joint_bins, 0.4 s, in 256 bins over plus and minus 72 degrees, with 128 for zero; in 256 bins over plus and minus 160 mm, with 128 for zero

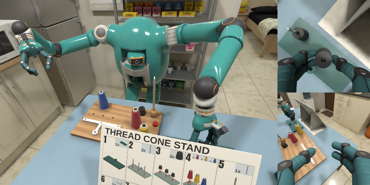R joints 56 70 3 100 102 -77 69, 555 -264 1127, 48 69 -54, 82 -57 0, 34, tips 0 -26 146, 12 25 147, -12 25 147. L joints 120 77 -117 85 -82 61 -20, 587 426 908, 19 18 -96, 65 -76 -1, 29, tips 0 24 145, 12 -22 147, -12 -22 147. Torso joints 433. Base. Camera 962 313 1409, -75 -27 -60, -31 95 -4

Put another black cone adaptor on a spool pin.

128 128 128 128 128 128 128 69 128 128 128 128 128 128 128 128 128 119 124 127 126 124 119 132 28 128 128 128 128 128 128 128 128 128 128 128 128 128
